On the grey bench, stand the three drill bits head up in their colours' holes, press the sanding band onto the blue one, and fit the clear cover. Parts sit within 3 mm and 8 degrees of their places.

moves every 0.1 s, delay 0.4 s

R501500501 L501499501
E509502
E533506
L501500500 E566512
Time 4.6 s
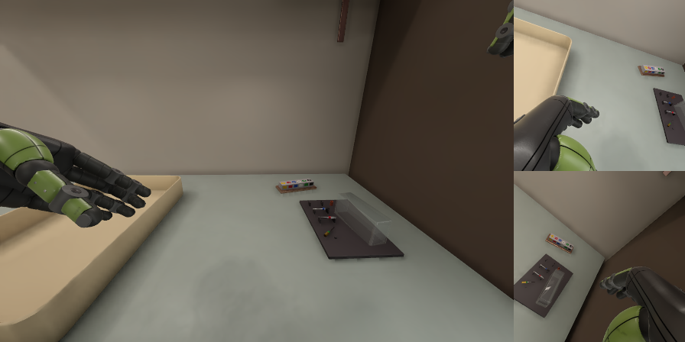C520 R568481295500600501495499600096t515488623i521606624m504606625r487607622l472604602e528487251 L458523291581559502525468409096t515512623i521394624m504394625r487393622l472396602e370538257 E497520

E599518
E623523
E635525
E630525
E611521
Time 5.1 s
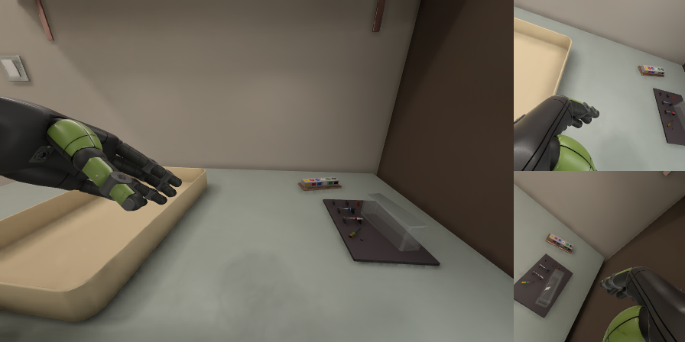C522 R578480282500600501512499599096t515488623i521606624m504606625r487607622l472604602e532486245 L470522296580559489510468406096t515512623i521394624m504394625r487393622l472396602e377537277 E506522

E579515
hold
hold
hold
hold
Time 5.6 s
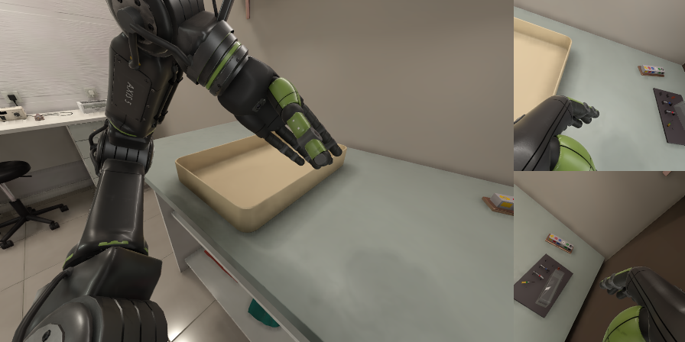C529 R596477219501600500570499571096t515488623i521606624m504606625r487607622l472604602e537483219 L519519296557559442450468419096t515512623i521394624m504394625r487393622l472396602e434534338 E544529

hold
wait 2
B500503500
B500512500
B501525500
B501539500
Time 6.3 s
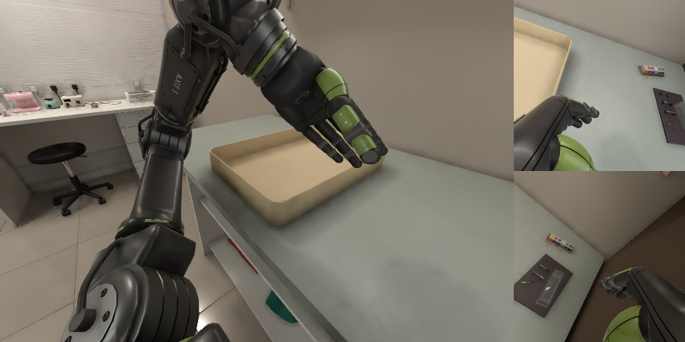C530 R595477209501600500577499564096t515488623i521606624m504606625r487607622l472604602e536483214 L526518294550559436442468425096t515512623i521394624m504394625r487393622l472396602e447534344 E550530

B501549500
B501557500
B502560500
B502559500
B502553500
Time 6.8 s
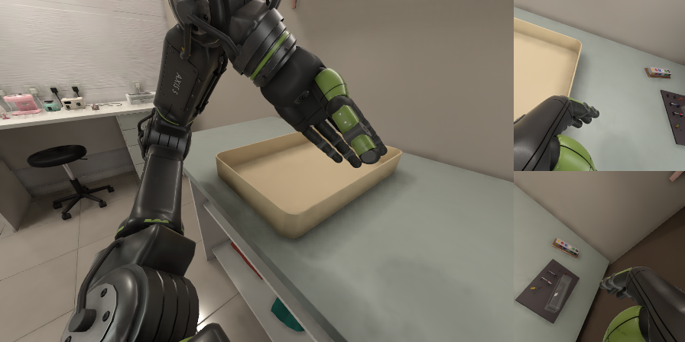C530 R595477209500600501577499564096t515488623i521606624m504606625r487607622l472604602e537483213 L526518294550559437442469425096t515512623i521394624m504394625r487393622l472396602e447534343 E550530

B501545500
B501535500
B500522500
B500509500
hold
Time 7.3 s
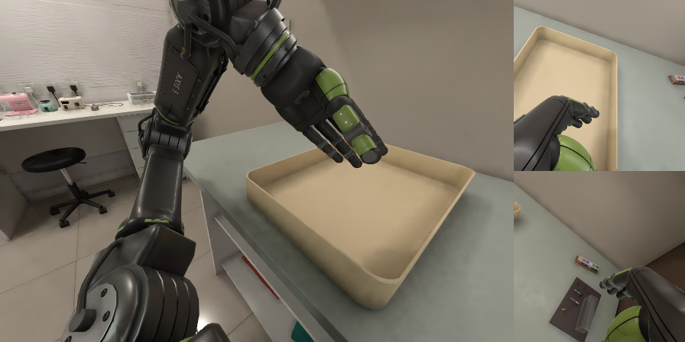C530 R595476209501600500577499564096t515488623i521606624m504606625r487607622l472604602e538483212 L526518294550558436442468425096t515512623i521394624m504394625r487393622l472396602e449534342 E550530

hold
hold
hold
hold
hold
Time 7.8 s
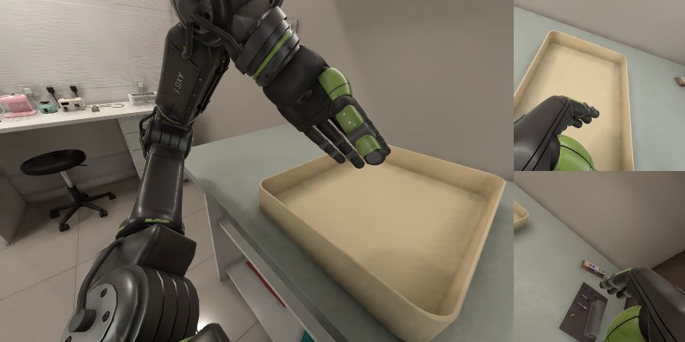C530 R596477208501600500577499564096t515488623i521606624m504606625r487607622l472604602e537483214 L527518293550559436442468425096t515512623i521394624m504394625r487393622l472396602e448533344 E550530

hold
hold
R501498500 L501497500
R501494500e500495500 L501494500e500495500
R501491499e499490501 L501490499e499490500
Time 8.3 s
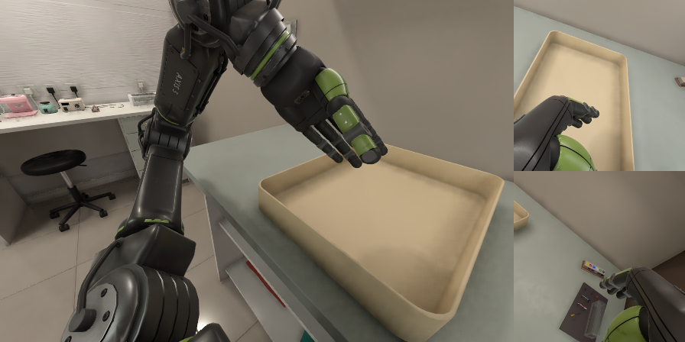C530 R595477209501600500577499564096t515488623i521606624m504606625r487607622l472604602e536483214 L526518294550559436442468425096t515512623i521394624m504394625r487393622l472396602e447534344 E550530

R502488499e499486501 L501487499e499487500
R502485500e500484501 L501484500e499485500
R501481500e500481500 L501481500e500481500
R501478500e501479499 L501478500e501479500
R501475499e502478497 L501475499e502477500
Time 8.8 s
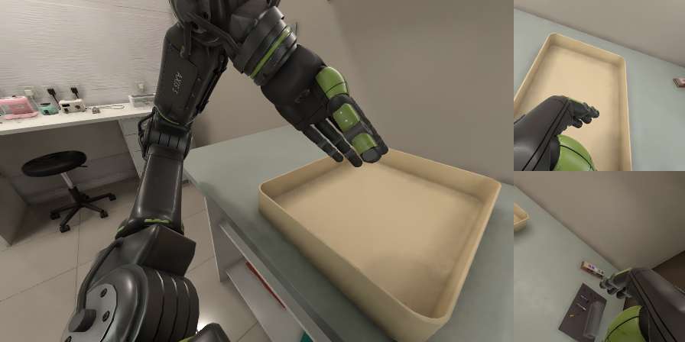C530 R595476209501600500577499564096t515488623i521606624m504606625r487607622l472604602e536483214 L526518294550559436442468425096t515512623i521394624m504394625r487393622l472396602e447534344 E550530

R502475499e503478497 L502474499e502477500
R502476499e502478498 L502476499e501477500
R502477499e501478499 L501477500e500478500
R501479500e499478500 L501478500e500479500
R501480500e499479501 L501479500e500480500
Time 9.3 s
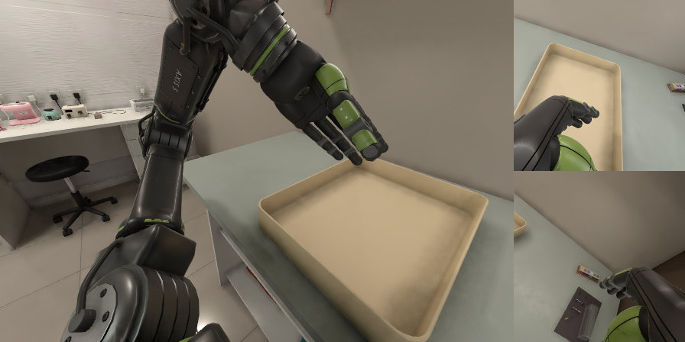C530 R595475209501600500577499564096t515488623i521606624m504606625r487607622l472604602e536484214 L526517294550559436442468425096t515512623i521394624m504394625r487393622l472396602e447534344 E550530

R501479500e500479500 L501479499e500479500
R501480499e500479501 L501479499e499480500
R501479499e500479500 L501479499e500479500
R501480499e500479501 L501480500e499480500
R501479499e500479500 L501478500e500479500
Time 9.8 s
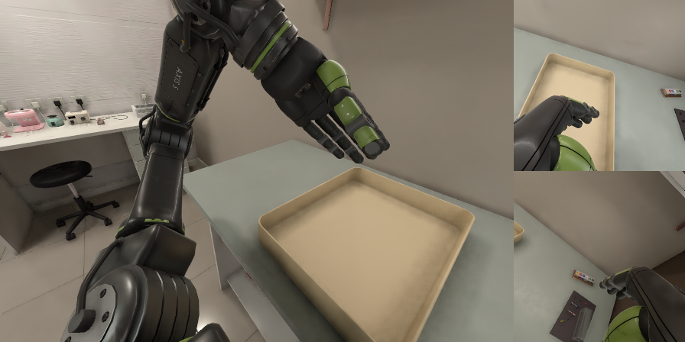C530 R595475209501600500577499564096t515488623i521606624m504606625r487607622l472604602e537483213 L526517294550559436442468425096t515512623i521394624m504394625r487393622l472396602e447534344 E550530

R502479500e500479500 L501478500e500479500
R502478499e500479499 L501477499e500479500
R501479499e500479500 L501479499e500479500
R501479499e500479501 L501480499e500480500
R501478499e500479500 L501478499e500479500
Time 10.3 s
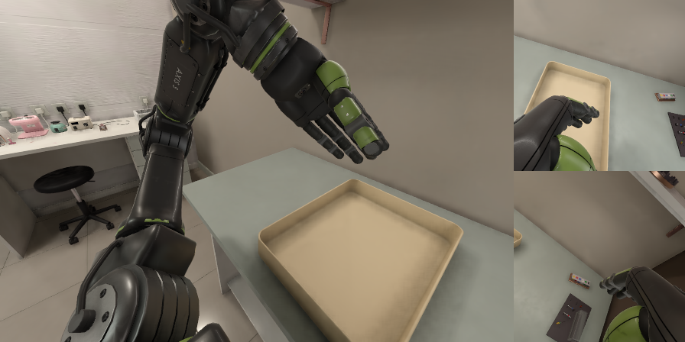C530 R595475209501600500577499564096t515488623i521606624m504606625r487607622l472604602e537482213 L526517294550559436442468425096t515512623i521394624m504394625r487393622l472396602e447533344 E550530

R501479499e500479500 L501478499e500479500
R501480499e499480500 L501479499e499479500
R501480499e499480501 L501480499e499480500
R501478499e500479500 L501478499e500479500
R501479499e500479501 L501479500e500479500
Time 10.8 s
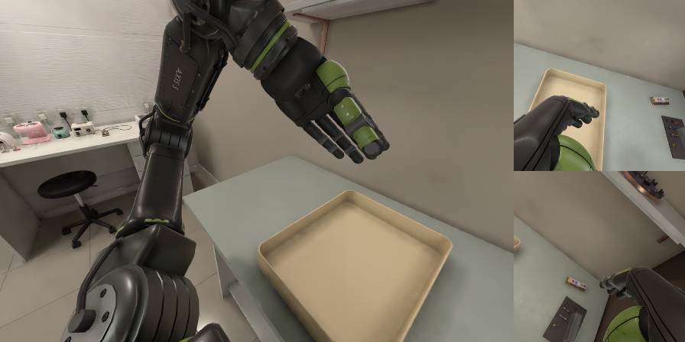C530 R595475209501600500577499564096t515488623i521606624m504606625r487607622l472604602e537482213 L526517294550559436442468425096t515512623i521394624m504394625r487393622l472396602e447533344 E550530

R501479499e500479500 L501478500e500479500
R501478499e500479499 L501477499e500479500
R501479499e499479500 L501479498e500479500
R501480499e499479501 L501480499e499480500
R501478499e500479500 L500478499e500479500
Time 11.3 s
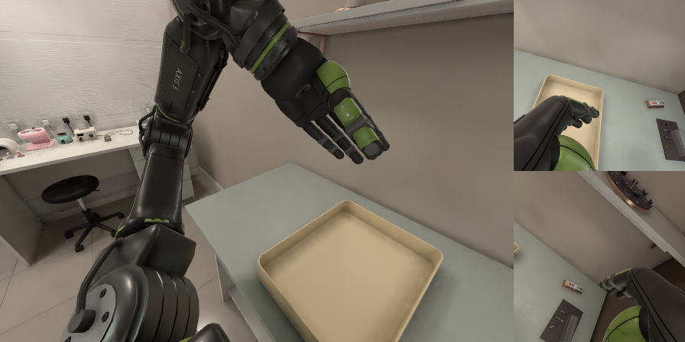C530 R595475209501600500577499564096t515488623i521606624m504606625r487607622l472604602e537483213 L526517294550559436442468425096t515512623i521394624m504394625r487393622l472396602e447534344 E550530

R501478499e500479500 L500477499e500479500
R501479499e500479500 L501477499e500479500
R501480499e499480501 L501479499e500480500
R500479499e500479500 L501479499e500480500
R500479498e500479500 L500479499e500479500
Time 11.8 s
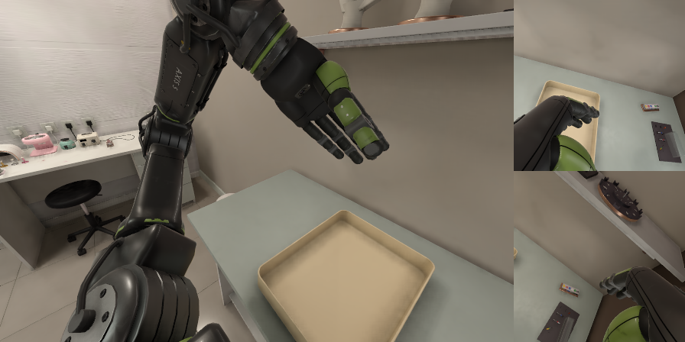C530 R595475209501600500577499564096t515488623i521606624m504606625r487607622l472604602e537483213 L526517294550559436442468425096t515512623i521394624m504394625r487393622l472396602e447534344 E550530

R500478498e500479500 L500478499e500479500
R501479498e500479500 L500478498e500479500
R501481499e499480501 L501480498e499480500
R501484499e498481503 L501483498e498482500
R500487498e497483505 L500487499e497485500
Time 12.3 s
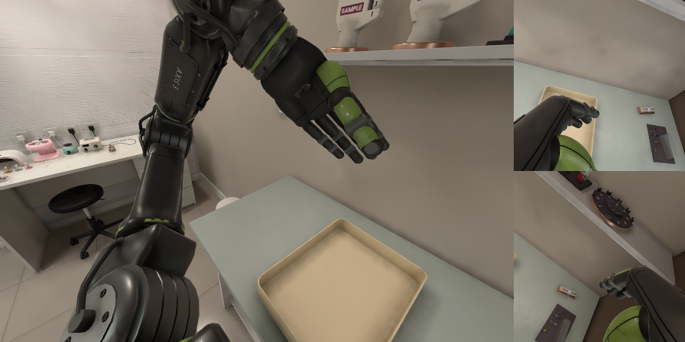C530 R595475209501600500577499564096t515488623i521606624m504606625r487607622l472604602e537482213 L526517294550559436442468425096t515512623i521394624m504394625r487393622l472396602e447533344 E550530

R500490498e498488503 L500490499e498490500
R500494499e499494501 L500494499e499494500
L500497498
hold
hold
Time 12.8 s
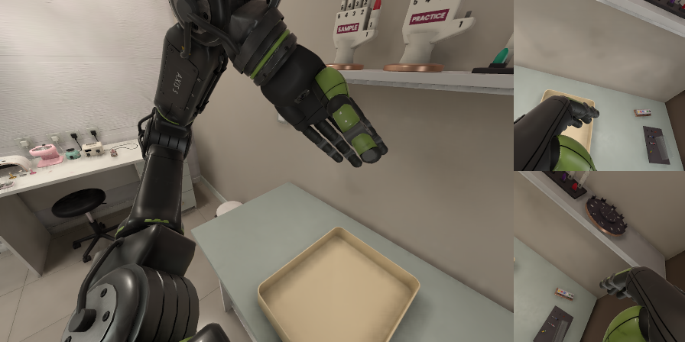C530 R595477209501600500577499564096t515488623i521606624m504606625r487607622l472604602e536483214 L526518294550559436442468425096t515512623i521394624m504394625r487393622l472396602e446534344 E550530

hold
E496500
E479503
E450507
E415512
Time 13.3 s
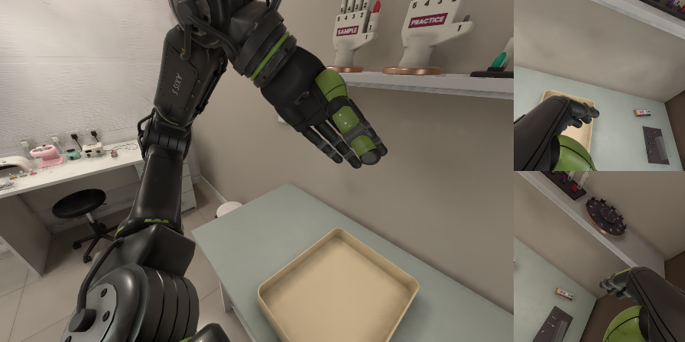C530 R595477209501600500577499564096t515488623i521606624m504606625r487607622l472604602e536483214 L526519294550559436442468425096t515512623i521394624m504394625r487393622l472396602e446534344 E550530

E385517
E366519
E360520
R501499498 E368519
E389516
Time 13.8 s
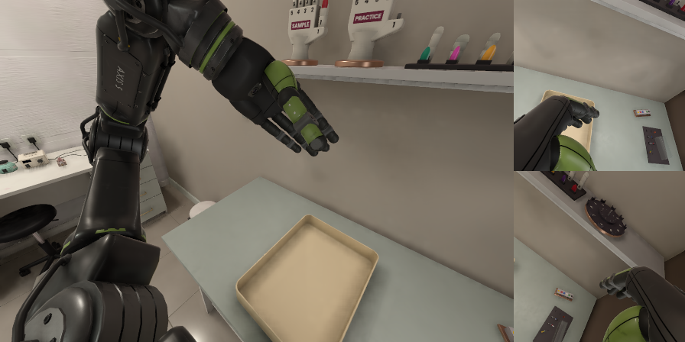C532 R596476232501600500561499579096t515488623i521606624m504606625r487607622l472604602e537482224 L509518299563559450461468414096t515512623i521394624m504394625r487393622l472396602e420533330 E537532

E422511
hold
hold
hold
hold
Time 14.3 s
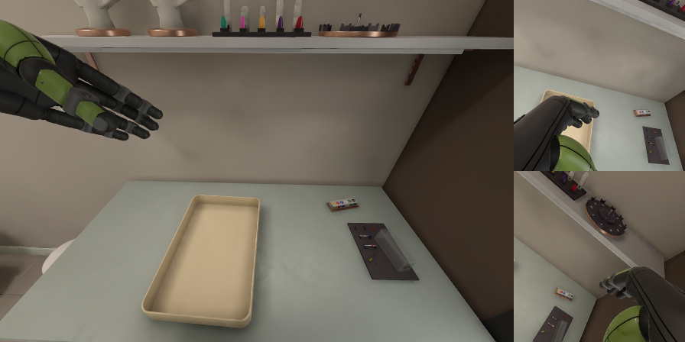C537 R569474296500600501497499600096t515488623i521606624m504606625r487607622l472604602e528480252 L459515293581559501524468408096t515512623i521394624m504394625r487393622l472396602e371530261 E498537

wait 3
Rm500499500
Ri498500500m500488501r500494501l500499500
Ri496500500m500457488r500467498l502482507
Ri495500500m502442464r502438474l505451500
Rm502456455r502445453l507438474
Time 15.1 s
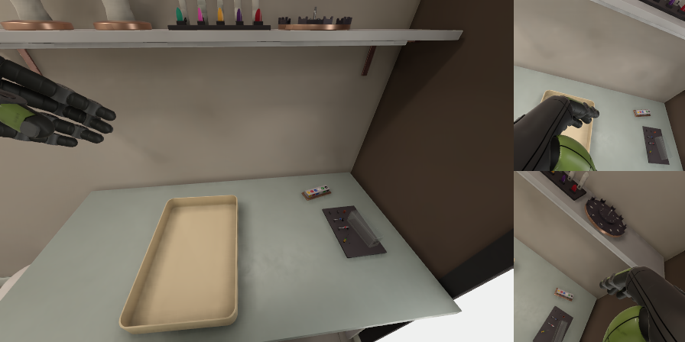C538 R561473304500600501487499599096t515488623i521606624m504606625r487607622l472604602e525479256 L452515289580559509533468411096t515512623i521394624m504394625r487393622l472396602e368530248 E492538

Ri498500500m502480465r503469452l505456455
Rl503484459
Rm500498493r500499491l500499479
Rm500500495r500500498
R503499500500500499500t500510501i500490501m500500497r500501496l501500498 L502500501500501501500
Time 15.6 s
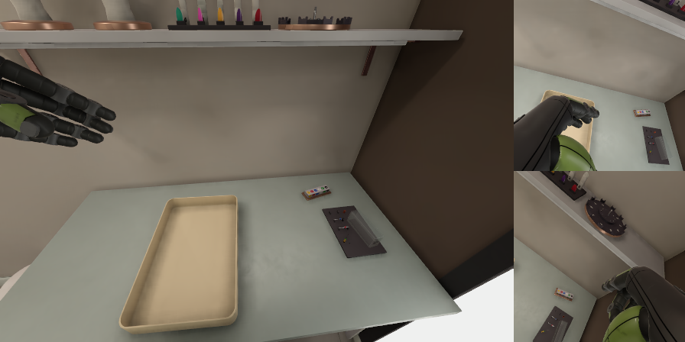C538 R561473304500600501487499599072t515488623i516604624m506546587r490542587l477544592e525479256 L452515289580559509533468411096t515512623i521394624m504394625r487393622l472396602e368530248 E492538

R506499501499499496500t500512501i500489501 L503502505500502502500
R510500503497497492500t500513501i500487500 L505506512501504504500
R515500505494496487500t500510497i499487490 L507510521502508506500
R521500508492495481500t500511490i500486484 L509515530503511509500
R527499510489494476500t501513483i501489484 L512519537503513512500
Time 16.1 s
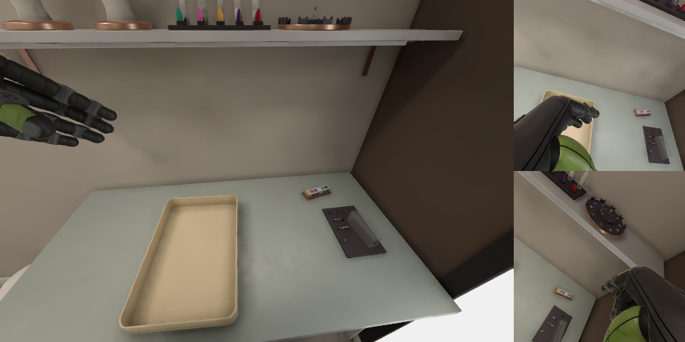C538 R562473304502600500486500599063t515493624i516599625m506544574r490540568l479538560e525479256 L453515290580559508533469411096t515512623i521394624m504394625r487393622l472396602e368530248 E492538

R530498511487493473500i502490491 L514523541504515513500
R531498511486493473500t501511491i502490497 L516525541505515513500
R530496509485494474500t500511497i501488500 L517526540506515514500
R529494508483495474500t501510499i501490500 L518527538507515514500e518503527
R529493507482496475500t501509499i500495500 L518528537508515513500
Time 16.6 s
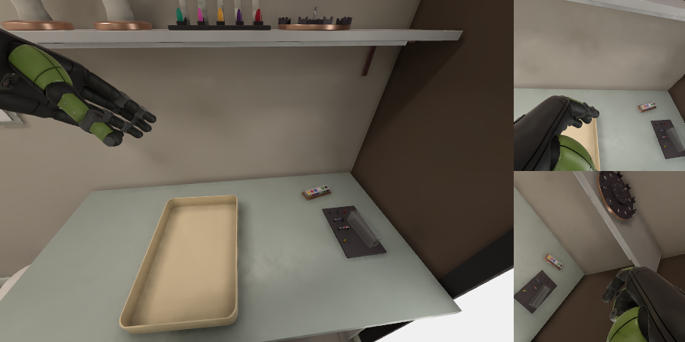C538 R573472307534593487481520596032t516513612i516578609m506544574r490540567l479539560e530480262 L456523304570571497520477405096t515512623i521394624m504394625r487393622l472396602e372532258 E492538

R527492507481497476500i500497500 L518528536508514513500
R526490507480498476500t500505500 L518530535509513513500
R525489508479499476500t499496500i500497499m500500499r500500498l500501499 L519530533509513512500
R524488508478500476500t500498500i500499500m500501500r500500499 L520531532510513511500
R522487507478502477500i500498499 L520531531510513511500
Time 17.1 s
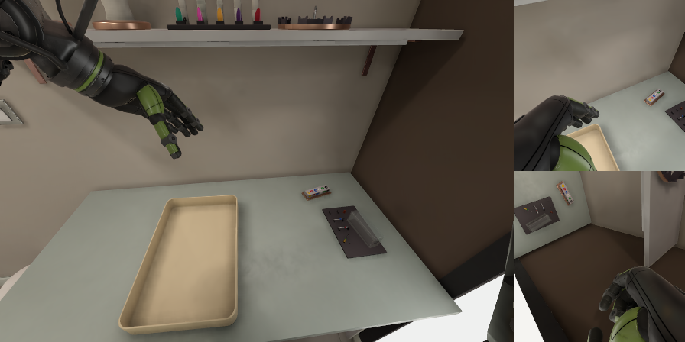C538 R588469311571564470488553584013t517526607i518564608m506543574r490540567l479539560e534483273 L464537323551586489498489401096t515512623i521394624m504394625r487393622l472396602e381534273 E492538

R520486507479504478500t500502499m500500499r500500498l500500499e502523529 L520532529511512510500
R518485507479505478500t500501500i500499500m500500501r501500500l500500501e503528533 L520532528512512510500
R516485507478506477500t500501500i500498500m500500499r500500499l500500499e502532533 L521533528512512509500
R514484507478507477500i500499500m500500501r500500501l500500501e503534531 L521534527512511508500
R511485507479507477500t500502499m500500499r500500499l500500499e505537531 L521535525513510508500
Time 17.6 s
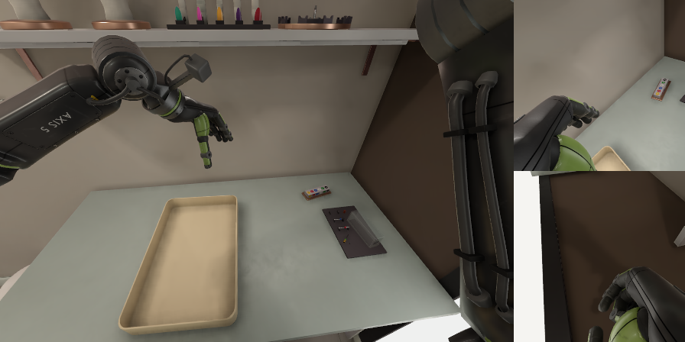C538 R603461315588508453521582553010t517528606i518563607m506544574r490540566l479539559e536491285 L474556343526596495472503404096t515512623i521394624m504394625r487393622l472396602e392539285 E492538

R508486506480508477500t500502500i500501500m500500501r500500501l501500501e507541530 L521535524513510508500
R506488507480508477500e508544527 L521536523513511507500
R505490507479507477500e507545525 L522535523514510506500
R503494508479506478500 L522536522514510505500
R501498508478506479500 L522537521514509504500
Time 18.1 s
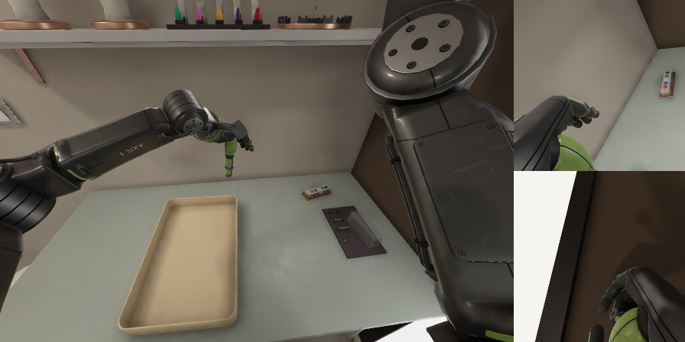C538 R610450320574453451560579514007t517530606i518561607m506543573r490540565l478539559e537507302 L485575359510599513451517415096t515512623i521394624m504394625r487393622l472396602e402547292 E492538

R499504509477505480500 L521538520514509503500
R498510510476504481500 L522539519515509503500e522523505
R498513510477504484500 L523539519515509502500e524521504
R498514508479503487500 L523539518514508501500e527527502
R497512506483502490500 L522539517514508501500
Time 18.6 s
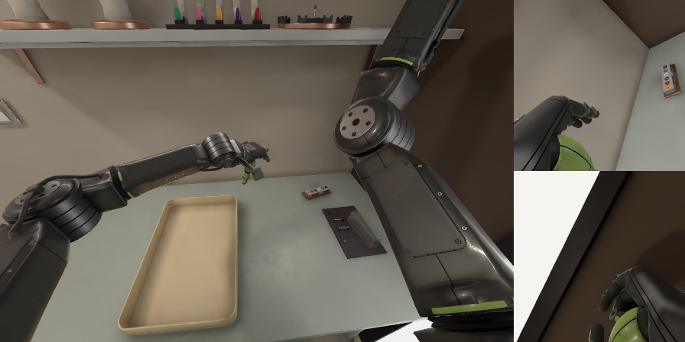C538 R610446325544416468584551482007t517531606i518562608m506543574r490540566l479539560e540531314 L495593371505594533435528429096t515512623i521394624m504394625r487393622l472396602e412558297 E492538

R497509504488501494500 L522539516514508500500
R498505501493501497500 L520536515513507499500
R498501499 L517530512511505498500
L512523509509504499500
L507515505505502499500
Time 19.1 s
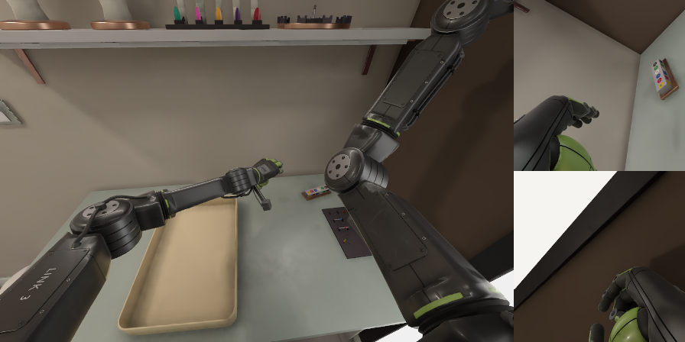C538 R608452332518402503592516463007t517531606i518562608m506543574r490540566l479539560e543556317 L508615383508583555424541450096t515512623i521394624m504394625r487393622l472396602e425572298 E492538

L503507502503501499500
L501502500
hold
hold
hold
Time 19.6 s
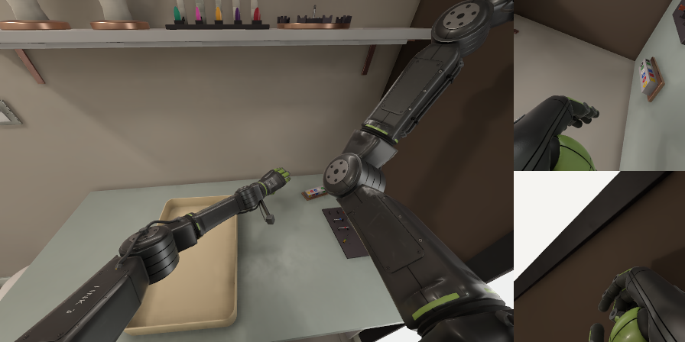C538 R608454333516402509592511461007t517531606i518562608m506543574r490540566l479539560e542559317 L517630390515572568420549465096t515512623i521394624m504394625r487393622l472396602e441587294 E492538

R499499498
hold
L499498498
R498497496 L499497497
L498497497
R498498497
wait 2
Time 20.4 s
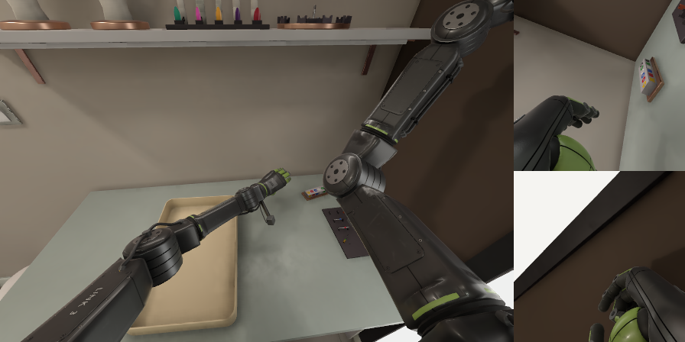C538 R608454333516402509592511461007t517531606i518562608m506543574r490540566l479539560e543559317 L518630390515571569420550466096t515512623i521394624m504394625r487393622l472396602e443589294 E492538

R497503498498500498500
R494509498496502496500
R492519499492504493500
R489528500488506490500
R487538502483508488500
R485546504480510486500
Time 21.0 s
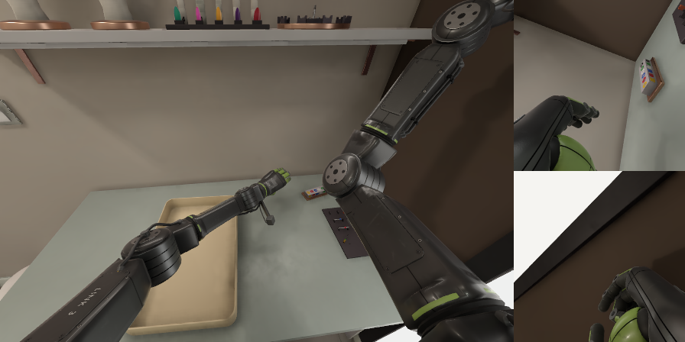C538 R608454333516402510592511461007t517531606i518562608m506543574r490540566l479539560e542560317 L517630390515571569420550466096t515512623i521394624m504394625r487393622l472396602e442589294 E492538

R484549505479511486500
R484548507480511486500
R484548509479510486500
R485548510479510485500
R486548510479511485500
